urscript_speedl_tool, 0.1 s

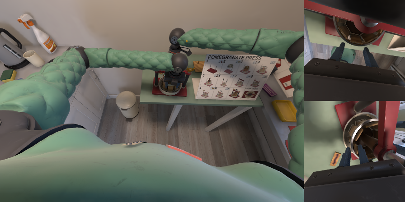R 135 585 562, -1 98 -20, -8 -20 -98, 23. L 125 591 432, 1 99 10, 100 0 -8, 56. Base. Camera 716, 0 88 48, 100 0 0

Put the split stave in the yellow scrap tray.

speedl(in_tool([-0.004, -0.021, -0.112, -0.03, 0.00, 0.00]), a=5) # right
rq_move(202) # right
speedl(in_tool([-0.075, -0.017, -0.120, 0.00, 0.00, 0.00]), a=5) # left
rq_move(33) # left
set_base([0.000, 0.000, 0.00])
